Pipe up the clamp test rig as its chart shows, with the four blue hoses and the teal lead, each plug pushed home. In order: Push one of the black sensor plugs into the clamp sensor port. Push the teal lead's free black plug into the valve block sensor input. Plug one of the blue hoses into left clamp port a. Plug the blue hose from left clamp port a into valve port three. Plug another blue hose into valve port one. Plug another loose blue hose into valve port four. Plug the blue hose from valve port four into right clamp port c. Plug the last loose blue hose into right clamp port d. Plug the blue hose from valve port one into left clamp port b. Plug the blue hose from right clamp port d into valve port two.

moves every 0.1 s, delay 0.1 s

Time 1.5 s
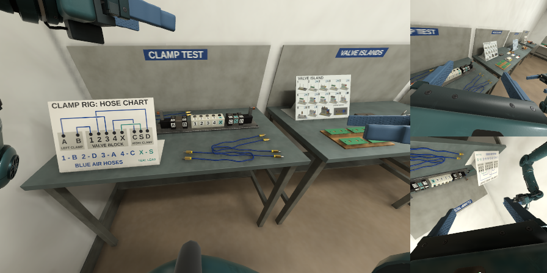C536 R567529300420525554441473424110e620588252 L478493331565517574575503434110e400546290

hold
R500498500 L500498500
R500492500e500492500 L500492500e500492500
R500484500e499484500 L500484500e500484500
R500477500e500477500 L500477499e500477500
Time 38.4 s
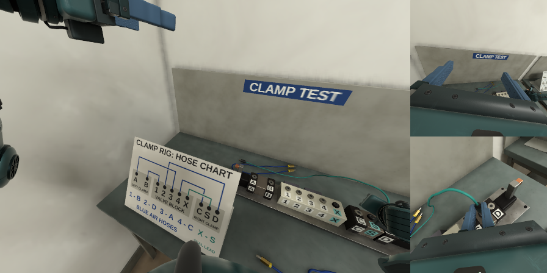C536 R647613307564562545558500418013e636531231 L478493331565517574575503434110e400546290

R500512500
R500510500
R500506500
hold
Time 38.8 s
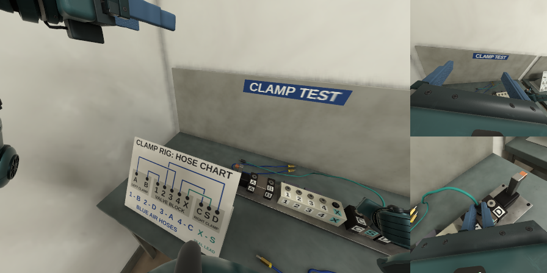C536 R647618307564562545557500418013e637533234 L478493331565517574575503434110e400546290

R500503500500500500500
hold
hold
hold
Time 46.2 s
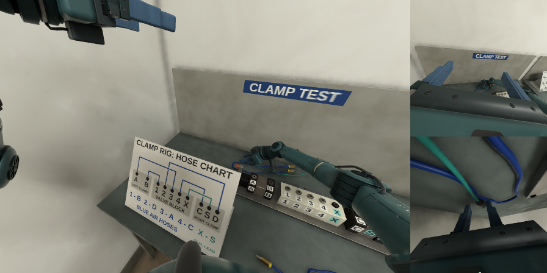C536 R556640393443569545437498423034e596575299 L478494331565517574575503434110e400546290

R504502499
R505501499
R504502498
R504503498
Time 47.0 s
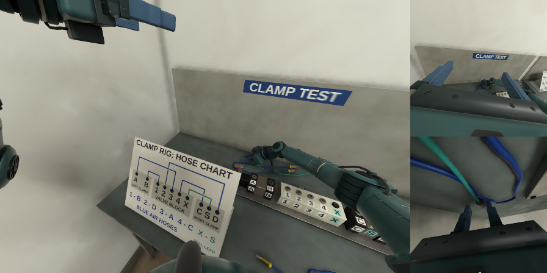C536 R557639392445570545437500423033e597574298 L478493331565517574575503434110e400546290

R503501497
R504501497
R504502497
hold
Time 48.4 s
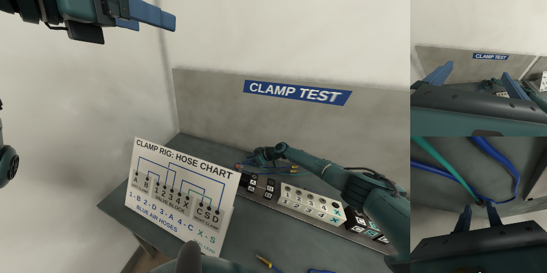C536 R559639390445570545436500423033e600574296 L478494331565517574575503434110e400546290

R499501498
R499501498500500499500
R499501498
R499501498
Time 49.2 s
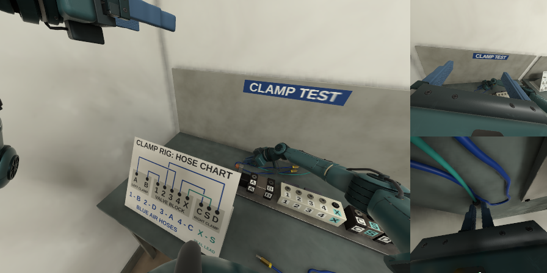C536 R559639389445571545436500423013e602574295 L478494331565517574575503434110e400546290

R499496499
R500489498
R502476498e514484498
R504467497e518479496
R505459497e519477495
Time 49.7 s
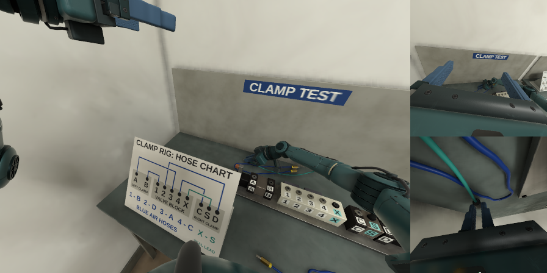C536 R559635388446571545437500423013e605571294 L478494331565517574575503434110e400546290

R506456496e519476492
R508458494502499499500
R513461492504498497500
R522470487509494492500
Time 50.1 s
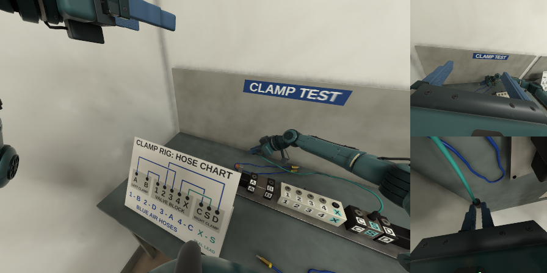C536 R562617386446571546437502422013e613561291 L478493331565517574575503433110e400546290

R533477483513491486500
R542487479517488480500
R549492476519486476500
R552495474518485473500
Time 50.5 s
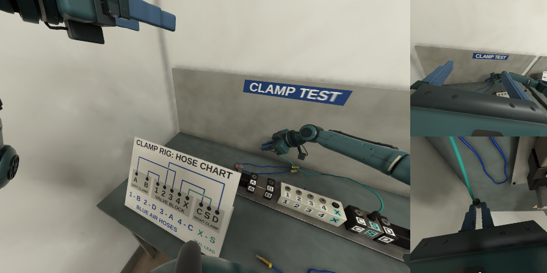C536 R574607379454571553449528419013e624554280 L478493331565517574575503433110e400546290

R553495474516485471500
R552495474514485470500
R553495473512485469500
R553496472509484468500
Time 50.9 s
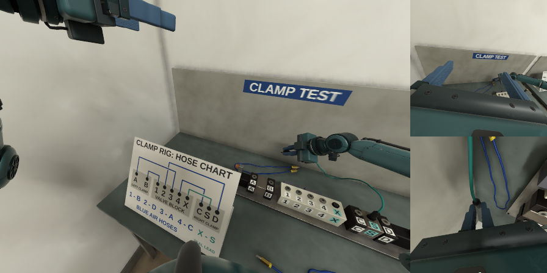C536 R596605369472572563485562423013e633548263 L478493331565517574575503433110e400546290

R552496471507484467500
R545497468504485467500
R537498463502485466500
R523501456499484467500
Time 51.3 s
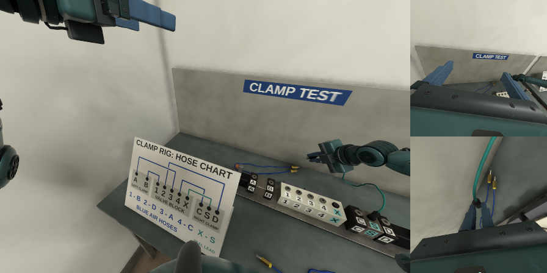C536 R617603356492573568533566433013e636542248 L478494331565517574575503433110e400546290

R511503450497484467500e501486462
R503505446494484467500
R499506444493485468500
R498511448491486472500
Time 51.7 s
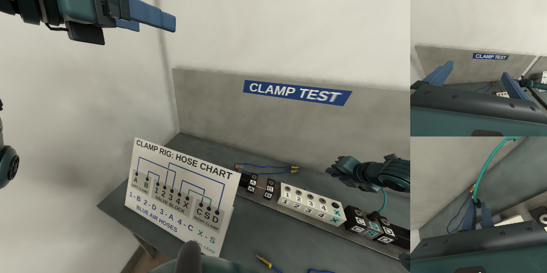C536 R624605336513574566574538444013e637536233 L478494331565517574575503433110e400546290

R497514458491488478500
R498520471493492485500
R499521483496496491500
R499515492498498496500
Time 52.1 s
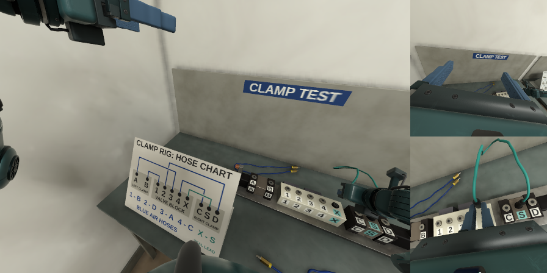C536 R623611318527574561589504456013e636532226 L478494331565517574575503434110e400546290

hold
hold
hold
hold
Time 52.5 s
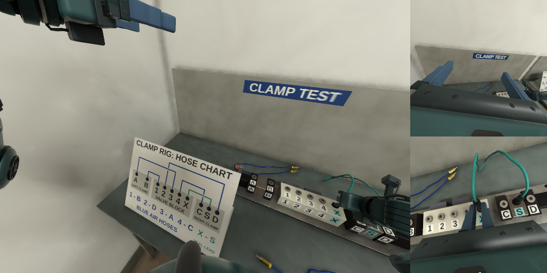C536 R623615316529574561590500457013e636532227 L478494331565517574575503434110e400546290

hold
hold
hold
hold
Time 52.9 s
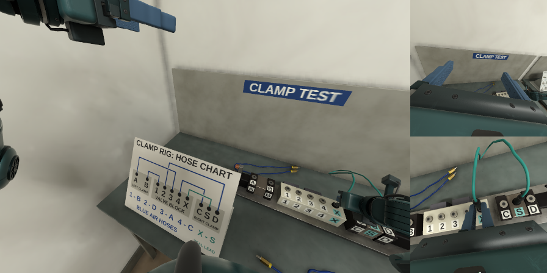C536 R623615316529574561590500457013e636532227 L478494331565517574575503434110e400546290

hold
hold
hold
hold
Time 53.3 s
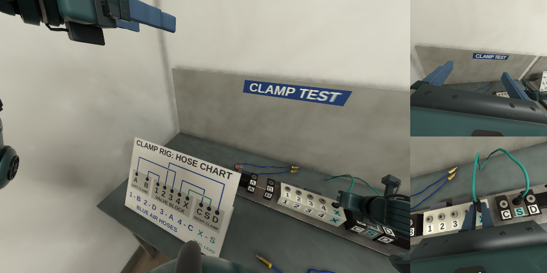C536 R623615316529574561590500457013e636532227 L478494331565517574575503434110e400546290

hold
R500505500
R500510500
R500514500
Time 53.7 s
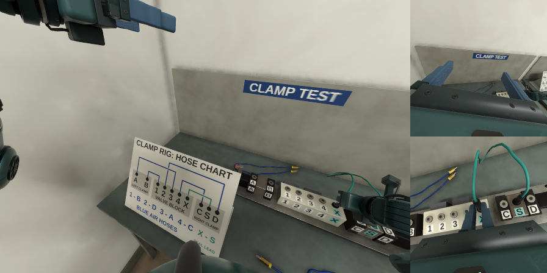C536 R623615316529574561590500457013e636533227 L478494331565517574575503434110e400546290

R500514500
R500513499
R499510499
R499506500
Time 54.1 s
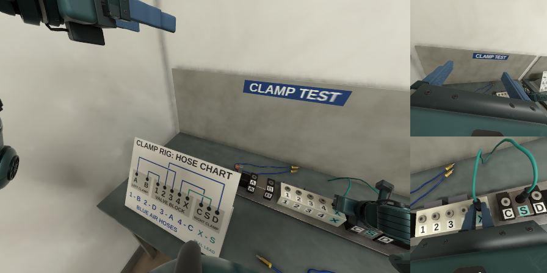C536 R623621316529574561590500457013e637535231 L478494331565517574575503434110e400546290

R500504500499500500500
hold
hold
R500506500
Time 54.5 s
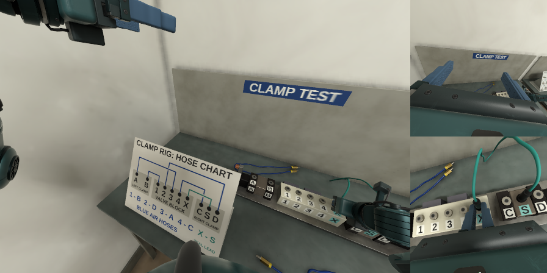C536 R623622317529574561590500457013e637535232 L478494331565517574575503434110e400546290

R500510500
R500513500
R500516500
R500517499498500501500
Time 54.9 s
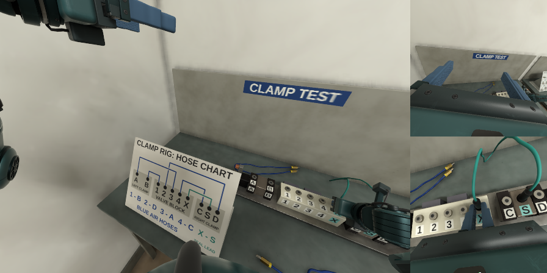C536 R624622317530572562590500457013e637536233 L478494331565517574575503434110e400546290

hold
R500514499497499502500
R500512499498500502500
R500508499
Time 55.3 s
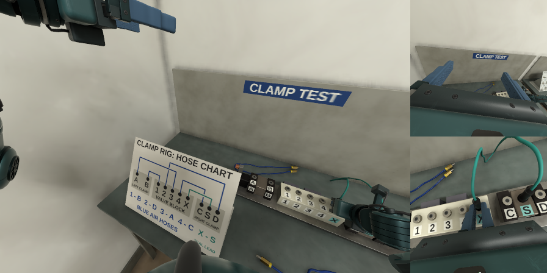C536 R624623317531571563590499457013e637536234 L478494331565517574575503434110e400546290

R499504499496500502500
R499502499
R500500499496500502500
hold
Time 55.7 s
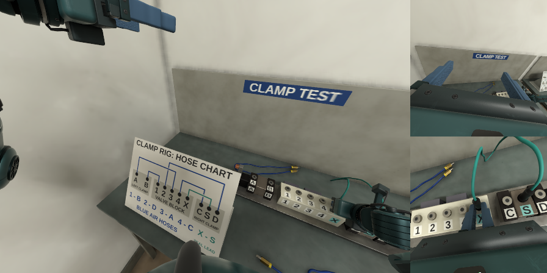C536 R623623317530572562590499457013e637536233 L478494331565517574575503434110e400546290

R500500500499500501500
hold
hold
R500500500500500500510
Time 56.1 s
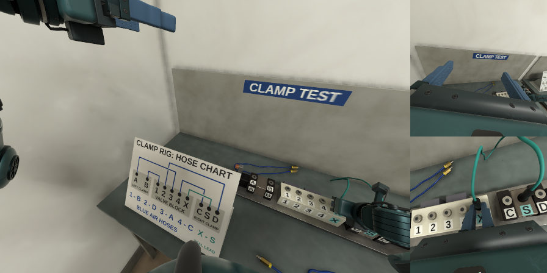C536 R623623317529574561590500457013e637536232 L478494331565517574575503434110e400546290

R500501500500500500508
hold
R500500501
R501498501501500500500
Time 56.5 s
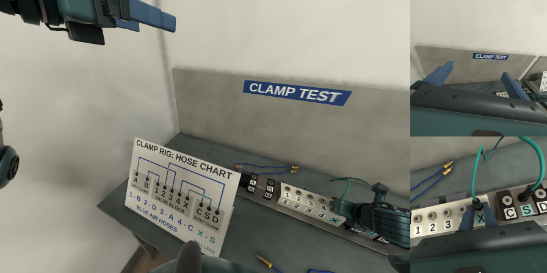C536 R623623317529574561590500457021e637536233 L478494331565517574575503434110e400546290

R501495502502500499500
R501493503503500499500
R501493503503500498500
R501496502502500499500
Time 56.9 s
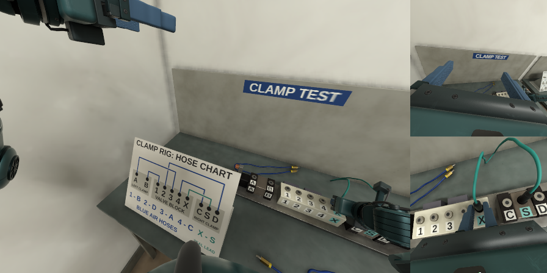C536 R624621318530572563590500457021e637535232 L478494331565517574575503434110e400546290

hold
hold
hold
R500500500500500500479
hold
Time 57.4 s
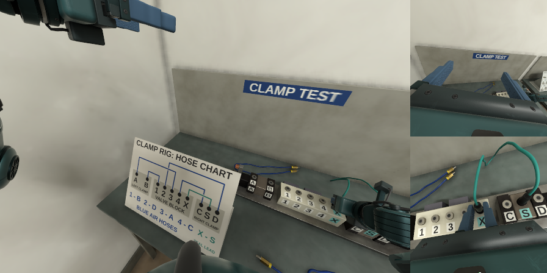C536 R624621318530571564590500457021e637535232 L478494331565517574575503434110e400546290

hold
hold
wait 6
R500504500
R500507500
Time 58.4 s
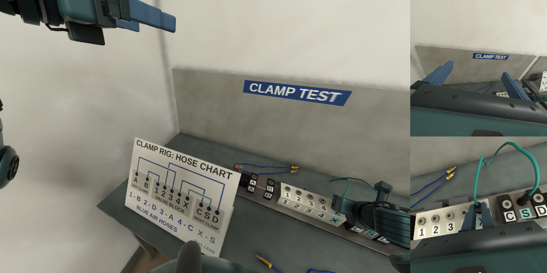C536 R624621318530571564590500457013e637535232 L478494331565517574575503434110e400546290

R501511500
R501515500
R501515500499500501500
R500512500499500500500
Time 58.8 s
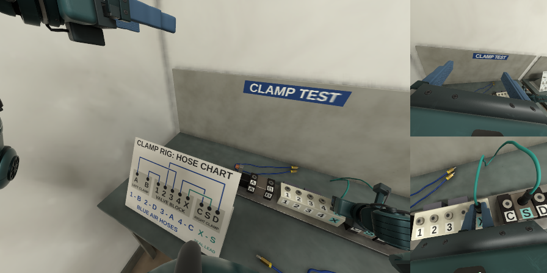C536 R624622318531569565590500457013e637536233 L478494331565517574575503434110e400546290

R500512500499500501500
R500511500499500501500
R500507500
R500503500497500502500
